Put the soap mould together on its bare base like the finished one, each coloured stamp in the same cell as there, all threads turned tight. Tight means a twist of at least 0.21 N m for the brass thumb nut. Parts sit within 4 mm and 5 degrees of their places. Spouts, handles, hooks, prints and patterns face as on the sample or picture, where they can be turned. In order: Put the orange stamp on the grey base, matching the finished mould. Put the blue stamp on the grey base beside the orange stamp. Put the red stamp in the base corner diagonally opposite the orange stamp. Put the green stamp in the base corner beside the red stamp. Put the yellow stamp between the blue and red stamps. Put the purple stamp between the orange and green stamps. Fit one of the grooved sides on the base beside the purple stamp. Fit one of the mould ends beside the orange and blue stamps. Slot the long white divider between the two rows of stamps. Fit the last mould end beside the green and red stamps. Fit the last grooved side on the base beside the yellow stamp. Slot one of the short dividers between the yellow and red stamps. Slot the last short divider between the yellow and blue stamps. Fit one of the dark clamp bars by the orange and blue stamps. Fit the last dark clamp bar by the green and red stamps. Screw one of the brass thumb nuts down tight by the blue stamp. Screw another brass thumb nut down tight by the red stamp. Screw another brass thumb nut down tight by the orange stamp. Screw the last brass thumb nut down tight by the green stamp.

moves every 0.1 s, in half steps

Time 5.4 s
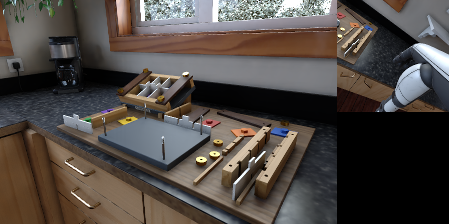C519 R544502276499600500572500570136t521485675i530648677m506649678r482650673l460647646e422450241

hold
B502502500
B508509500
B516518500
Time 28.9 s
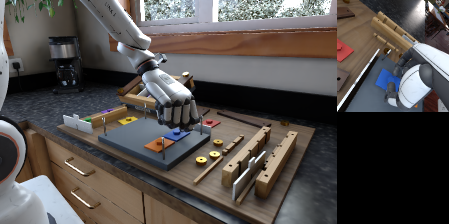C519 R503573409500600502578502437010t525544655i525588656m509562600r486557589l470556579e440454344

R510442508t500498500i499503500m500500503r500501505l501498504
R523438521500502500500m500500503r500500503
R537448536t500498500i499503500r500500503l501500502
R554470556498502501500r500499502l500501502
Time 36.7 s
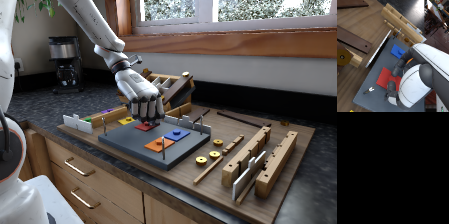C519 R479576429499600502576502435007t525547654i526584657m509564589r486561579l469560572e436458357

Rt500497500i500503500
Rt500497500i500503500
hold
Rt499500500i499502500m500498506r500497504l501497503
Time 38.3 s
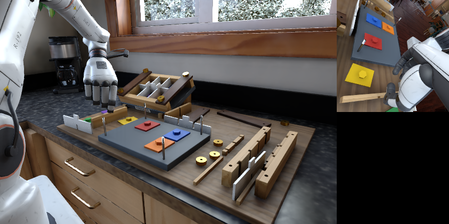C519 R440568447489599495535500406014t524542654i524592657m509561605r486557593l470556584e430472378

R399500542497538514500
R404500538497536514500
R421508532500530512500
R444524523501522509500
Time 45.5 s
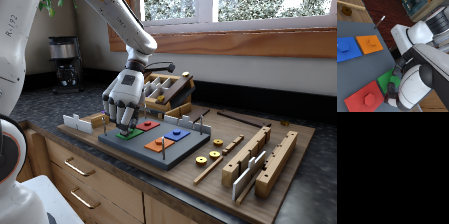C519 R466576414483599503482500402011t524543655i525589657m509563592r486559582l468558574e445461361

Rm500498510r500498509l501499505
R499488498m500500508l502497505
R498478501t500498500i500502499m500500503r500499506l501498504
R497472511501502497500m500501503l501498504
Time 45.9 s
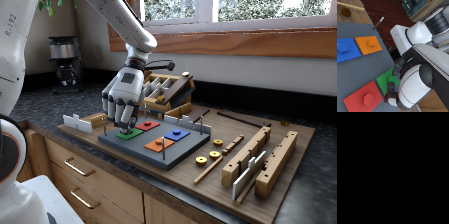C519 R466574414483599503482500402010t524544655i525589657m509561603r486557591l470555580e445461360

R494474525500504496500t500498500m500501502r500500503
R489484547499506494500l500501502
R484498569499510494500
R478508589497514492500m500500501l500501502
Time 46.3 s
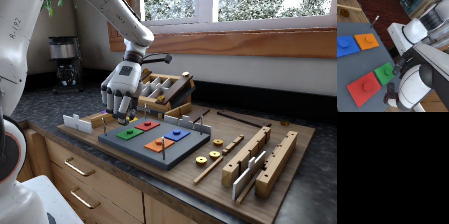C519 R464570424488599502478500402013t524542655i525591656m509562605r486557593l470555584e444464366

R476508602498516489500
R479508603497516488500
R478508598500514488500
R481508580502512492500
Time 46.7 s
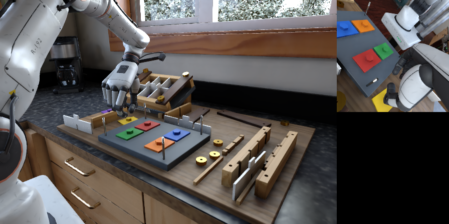C519 R460572446496600499467498406013t524542655i525591656m509562605r486557593l470555585e445479383

R487508560503510493500
R493512535
R498514515502502499500
R502508503
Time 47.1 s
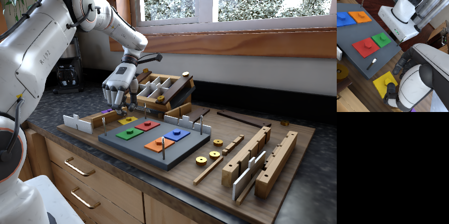C519 R458575455500600499462498407013t524542655i525591656m509562605r486557594l470555585e444487390

R502502499
hold
hold
R501504497
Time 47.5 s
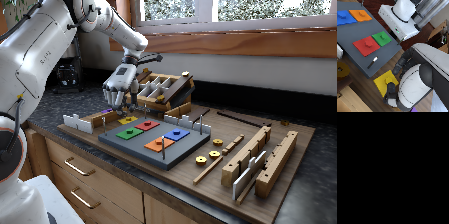C519 R458576456500600499462499407013t524542655i525591656m509562605r486557594l470555585e445487390

R500512496
R500518496
R499518498
R499516498
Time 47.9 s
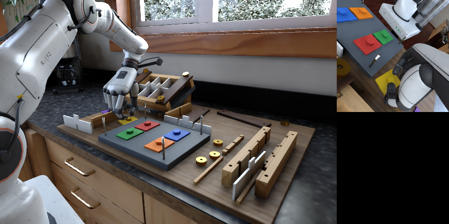C519 R458579456500600499462499408013t524542655i525591656m509562605r486557594l470555585e445488391

R501512497
hold
R501500497
hold
Rt500505500i500496500
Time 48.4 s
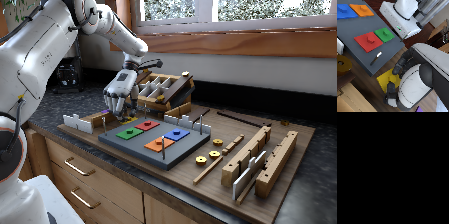C519 R458581456500600499462499407013t524542655i525591656m509562605r486557594l470555585e445489391

hold
Ri500496500
Rt500503500i500495500
hold
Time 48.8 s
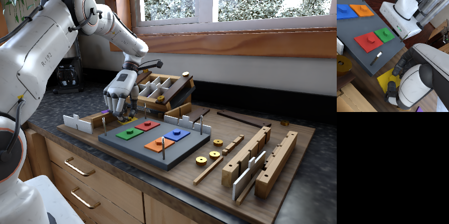C519 R458581456500600499462499407006t524547655i525587656m509562605r486557594l470555585e445489391

Rt500502500i501495500
Rt500501499i500498499m500500499l500500499
Rt501506496i501493496m500500496r500500497l501501497
Rt501512494i502488493m500499495r500500496l501501496
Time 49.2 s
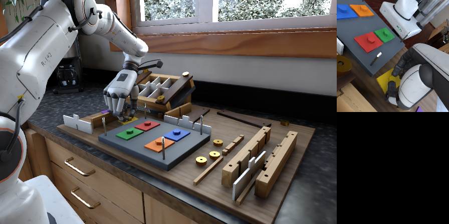C519 R458581456500600499462499407004t525548654i525584656m509562603r486557592l470556583e445489391

Rt502513494m500500495r500500496l501501496
R499492498t502514494i503486494m500500495r500500496l501501496
R499482498m500500496r500500496
R501466497t501515494m500500496r499500496l500501497
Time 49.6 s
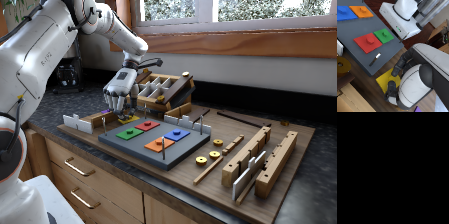C519 R458579456499600499462499407004t525548654i526584657m509562597r486557587l470557578e445488391

R500448496m500500496r499501496l500500497
R500432496
R501428494i502486492m500500496r500501496l500501497
R508428490500498500500
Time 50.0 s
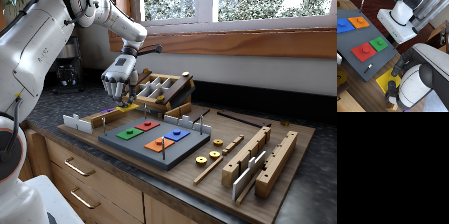C519 R458565455499600500462500407003t524548655i526584657m509562592r486558583l469558575e444485389

R516432481500496500500t502514493m500501497r500501497l500501497
R530444465499494498500
R544462449499492498500m500502498r500502498l500501498
R559482433497488499500
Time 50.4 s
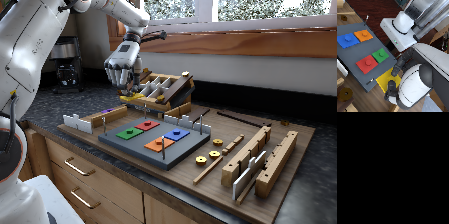C519 R466555448500600501468501405004t524548655i526584657m509563590r486559580l469559572e445478382

R569502422497486499500
R573516417497486499500r499502499
R577520415497486499500
R573526420497486499500
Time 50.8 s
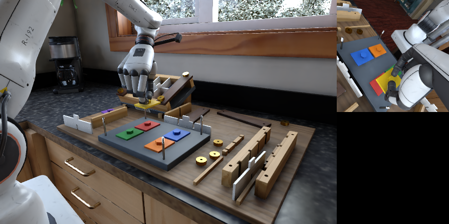C519 R481558431499600501478500403005t524548655i526584657m509564589r486561579l469560572e448469371

R565534427499488498500
R550544443499490498500
R531552462497494499500
R517550478497496499500
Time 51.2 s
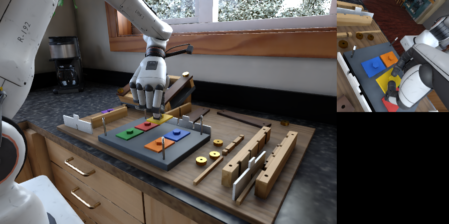C519 R490568421499600500484500401005t524548655i526584657m509564589r485561579l469560572e450466366

R506536491
R501520494
hold
hold
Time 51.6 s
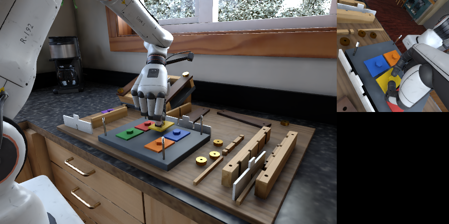C519 R491572420499600500484499401005t524548655i526584657m509564589r485561579l469560572e451467367

hold
R499498498
hold
R499498498
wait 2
R498502497500504500500
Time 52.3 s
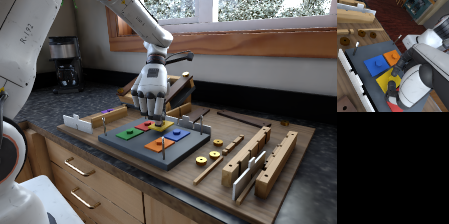C519 R490572420499600500484499401005t524548655i526584657m509564589r485561579l469560572e451467368

R498508497497508499500t503514493
R499512498497508499500
R501514497497506499500
R500514496500504500500
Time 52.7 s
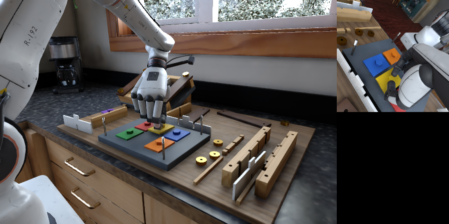C519 R490575420500600497479497402005t526548655i527584657m509564589r485561579l469560572e452469370

R500510496
R501504497
hold
hold
hold
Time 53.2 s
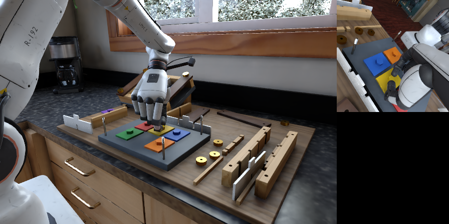C519 R490576420500600498478498402005t526548654i527584657m509564589r485561579l469560572e453469370

R498498497500494500500
R498496497499488498500
R499498498
R499500498
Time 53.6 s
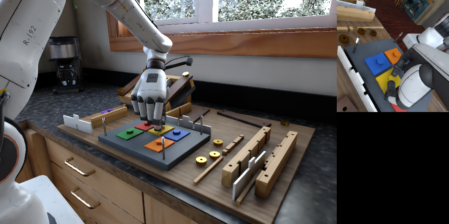C519 R490576420500600498484498401005t526548655i527584657m509564589r485561579l469560572e452469370

hold
hold
Rt501507497i501493496
Rt500501500i500499500
Rt500499500i500501500
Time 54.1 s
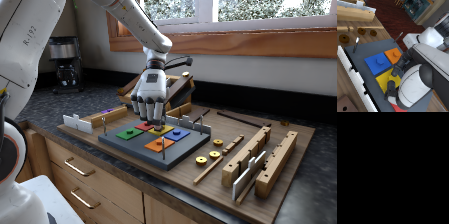C519 R490576420501600498484498401005t526548655i527584657m509564589r485561579l469560572e452469370

Rt500498500i500502500
Rt500497500i500502500
Rt500497500i500502500
Ri500502500
Rt499500500i499502500m500499504r500499502l500499502
Rm500498509r501495505l502496504
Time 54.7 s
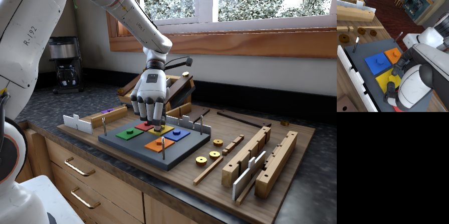C519 R490576420500600497484498401010t526544655i526588657m509564590r486561579l468559572e452469370

Rm500497511r500499507l501498506
R501492497t499500500i499500500m500499510r500499505l501497505
R501482497m500500507r499502507l501499507
R497464499500498500500r500498507
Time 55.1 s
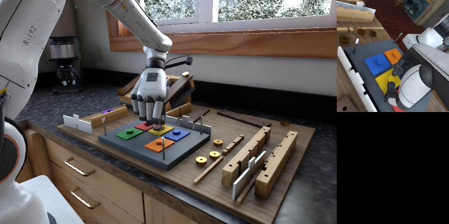C519 R490575420501600498484498401009t525545655i525588657m509561603r486559587l469555579e451468369

R494444501500496500500m499501503r500499506l501500505
R486434511500492500500t500497500i500503500r500499504
R474436523500484500500
R460456541500472500500
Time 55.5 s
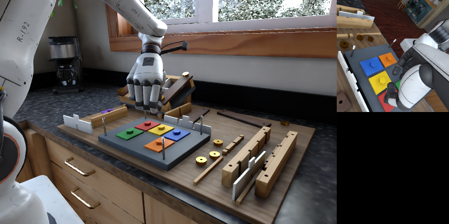C519 R487562423500600498490498400012t524543655i525591657m508562605r486557594l470555584e448466367

R441476560500460500500
R428496573500452500500
R421508582500446500500
R420514583502444499500
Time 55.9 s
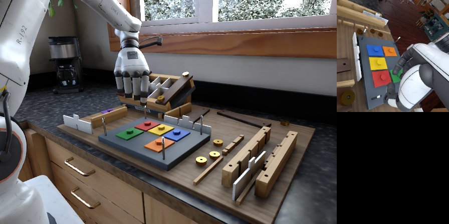C519 R473560439501600498524498403014t524542655i525591657m508562605r486557594l470555584e440468373

R418516584503444501500
R418516584503444501500
R419516586503444501500
R421514582504446502500
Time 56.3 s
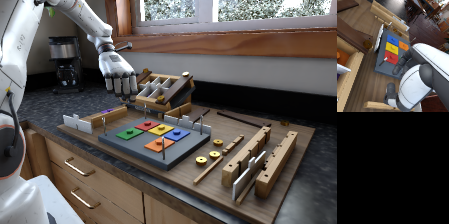C519 R456564458501600498561498421014t524542655i525591657m508562606r486557594l470555584e430474381

R421514582504446502500
R423514581504446502500
R425514577503448501500
R439520564503458501500
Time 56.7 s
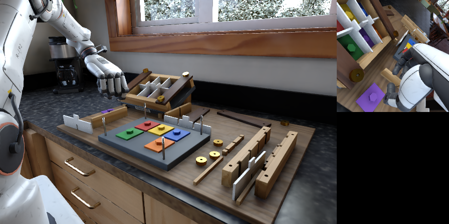C519 R439567475501600498587498451014t524542655i525591657m508562606r486557594l470555584e420482387

R457534545504470502500
R475540527504480502500
R490534511
R498520501
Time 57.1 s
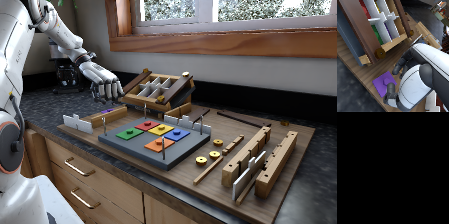C519 R433575482500600498594499465014t524542655i525591657m508562606r486557594l470555584e417486391

R501508497
hold
hold
R501504497
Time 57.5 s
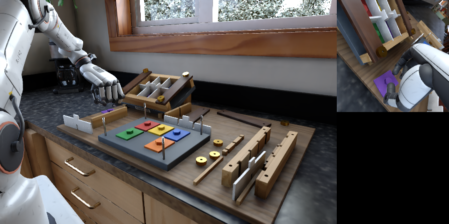C519 R433576482500600499594500465014t524542655i525591657m508562606r486557594l470555584e417486390

R501512497
R501518497
R501520497
R501516497
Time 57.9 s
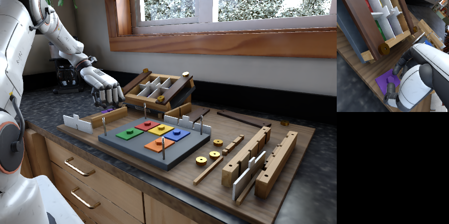C519 R433580482500600499594500465014t524542655i525591657m508562606r486557594l470555584e417487391

R501510497
R501504497
Rt500505500i500497500
Rt500507500i500494500
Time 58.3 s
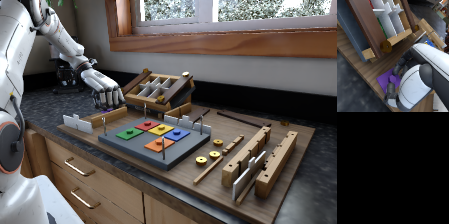C519 R433582482500600499594500465013t525543655i525591657m508562606r486557594l470555584e417488391

hold
Rt500503500i501494499
Rt500497500i500499499
Rt500501498i501494497m500500498r500500498l500500499
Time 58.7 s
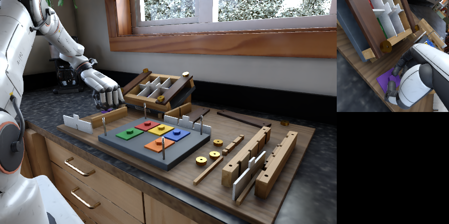C519 R433582482500600499594500465006t524547655i525586657m508562605r486557594l470555584e417488391

Rt501508496i502490495m500500495r500500496l501500496
Rt502514494i503485493r500500496
R501496497i502488494m500500495r500500496l501501496
R501486497t502514494i502487494m500500496r500500496l501501496
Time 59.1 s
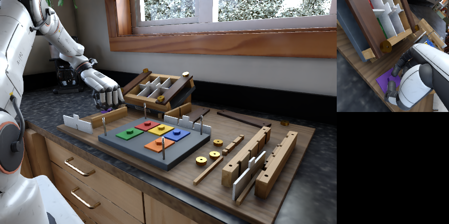C519 R433581482500600499594500465004t525547654i526584656m509562600r486557590l470556580e417488391

R501474497t501514494i501486494m501500496r500501496
R504454491502502499500t501515494i502486494m501500496r500501496l501501497
R509440480500508500500i502486493m500500496r500501496l500501497
R519442462500518500500m500500496r500501496l500501497
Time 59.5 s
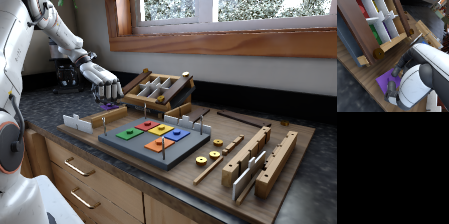C519 R434573481500600500593500462004t525547655i525583657m509562595r486558585l470557576e418484389

R532458445500528500500m500500496r500501496l500501497
R544478423500538500500
R554494408498544501500m500501497r499502498l500501498
R561502397498550501500
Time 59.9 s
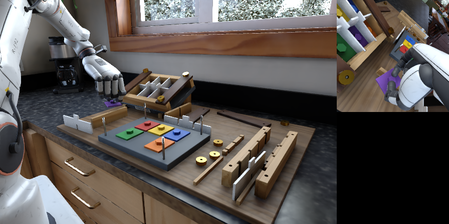C519 R443567466500600501580501440004t525548655i525583657m509562590r486559581l469558573e423475382

R561504397497552499500
R559502398497552499500m500501499r500501499l500501500
R560504395496552500500
R560502395496552500500
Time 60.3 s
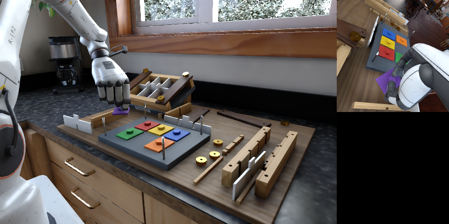C519 R455568445500600501552501415005t525548655i525583657m509564589r486561580l469560572e430467372

R560504395496552500500
R560504395497552499500
R559504398497550499500
R558502400498550501500
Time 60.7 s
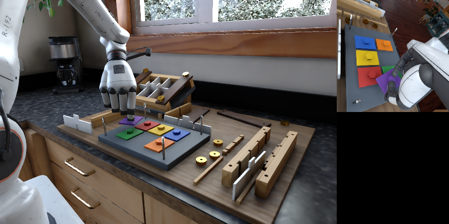C519 R467569423500600501516501401005t525548655i525583657m509564589r486561580l469560572e438461362

R554502408497546502500
R544504423496538500500
R532506442497528499500
R520510464497518499500
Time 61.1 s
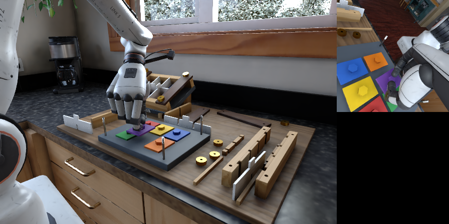C519 R476570407499600501488501401005t525548655i525583657m509564589r486561580l469560572e442457354

R510514482497508499500
R502512492
R500504496
hold
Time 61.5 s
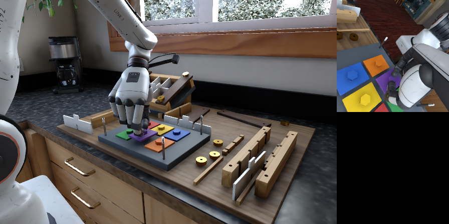C519 R478572404500600500484500401005t525548655i525583657m509564589r486561580l469560572e443458354

hold
R501504497501500497500
R501508497500500496500
R498512497500500496500
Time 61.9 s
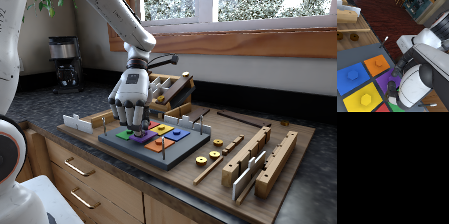C519 R478573404502600499484500401005t525548655i525583657m509564589r486561580l469560572e443458355

R498512497501502497500
R501510497
R501508497502500499500
R501504497
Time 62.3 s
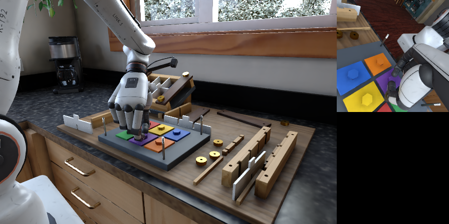C519 R478576404503600500483500401005t525548655i525583657m509564589r486561580l469560572e443458356

hold
hold
R501498497
R501498497499500498500
hold
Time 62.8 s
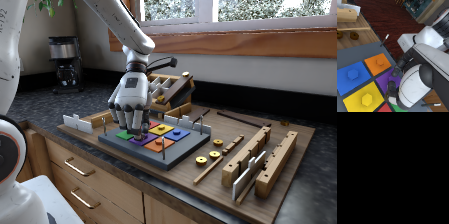C519 R478576404504600499483500401005t525548655i525583657m509564589r486561580l469560572e443458355

R501500497
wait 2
Rt501511495i502489495
Rt500504498i500496498
Rt500499500i500501500
Rt500498500
R499500498t500498500i500503500
Rt500497500i500503500
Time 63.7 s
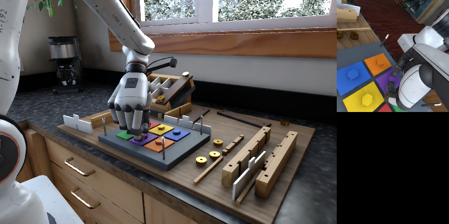C519 R478576404504600499483500401008t525546655i525585657m509564589r486561580l469560572e443458356

Rt500497500i499504500
Rt500498500m500499504r500499502l500499502
R501498497t500501500m500499508r500498506l501497507
R501490497t500501500m500499508r500498505l501498505
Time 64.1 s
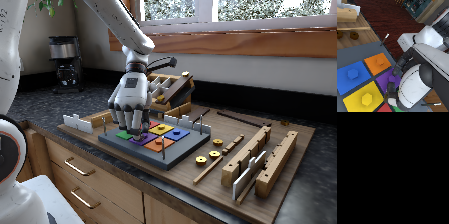C519 R478576404504600499483500401010t524544655i525589657m509563594r486559584l469557576e443458356

R501478497m500500509r500498509l501498507
R501460497m500500508l501499506
R501450497m499499507r500499507
R499456498r500500503
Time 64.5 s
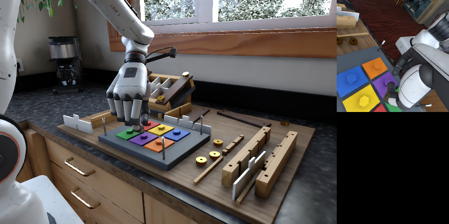C519 R478567404504600500484501401010t525544655i525589657m509562604r486557592l470556583e442457352

R499472498m500500502r500500502l500499502
R501486497
hold
Rm500500501
hold
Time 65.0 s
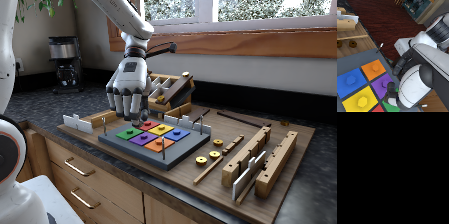C519 R478565404504600499484500401010t525544655i525589657m509562605r486557593l469555585e441456351

hold
Rt500496505i499506507m499500506
Rt500480518i498523519m498505530
Rt500461523i501543521m497535560
Rt498453515i508546512m498568564
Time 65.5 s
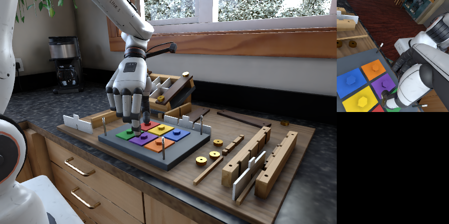C519 R478565404504600499483500401063t524516676i524624679m507577653r486557593l469555585e441456351

Rt498462503i506531501m500580540
Rt498479498i508515498m502548512
R499498498t498489498i504507498m503526500
Rt499495499
